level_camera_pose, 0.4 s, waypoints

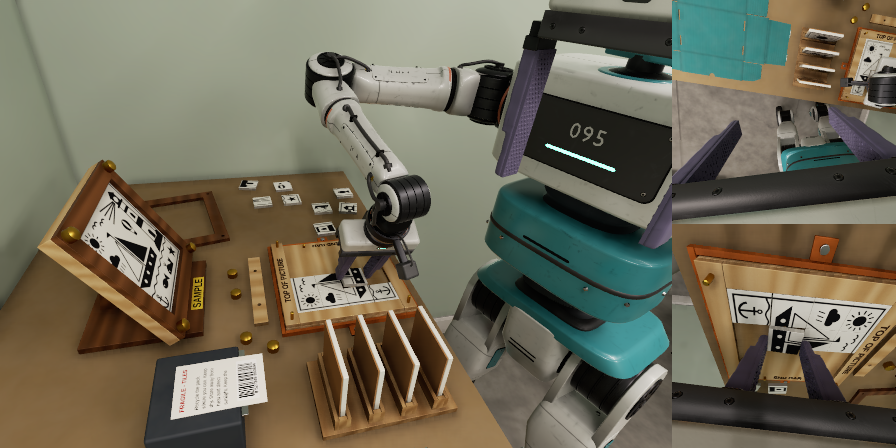R 59 492 608, -19 88 44, -97 -9 -24, 47. L 220 154 314, 0 100 0, -52 0 85, 128. Base. Camera 1391, 2 53 85, 100 -5 0
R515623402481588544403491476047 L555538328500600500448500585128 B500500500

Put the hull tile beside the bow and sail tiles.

R515624401481588544403491476057
